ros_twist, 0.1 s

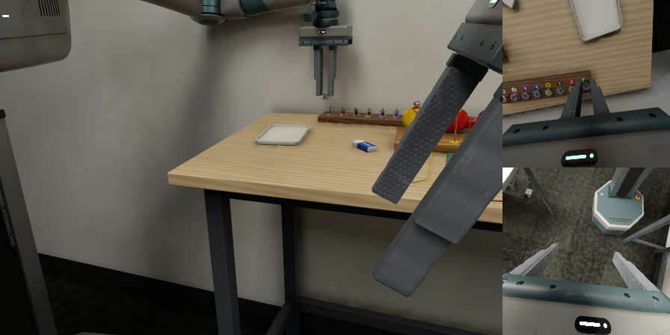R 639 -368 142, -47 2 -88, 8 100 -2, 128. L 578 523 82, -1 -1 -100, -95 31 1, 20. Base. Camera 593 -671 289, -18 93 -33, 98 17 -6

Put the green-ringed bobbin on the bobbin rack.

right_twist: {linear: {x: 0.000, y: 0.000, z: 0.000}, angular: {x: 0.00, y: 0.00, z: 0.00}}
right_gripper: {position: 0.128}
left_twist: {linear: {x: 0.017, y: 0.019, z: -0.037}, angular: {x: 0.00, y: 0.00, z: 0.00}}
left_gripper: {position: 0.016}
cmd_vel: {linear: {x: 0.000, y: 0.000}, angular: {z: 0.00}}
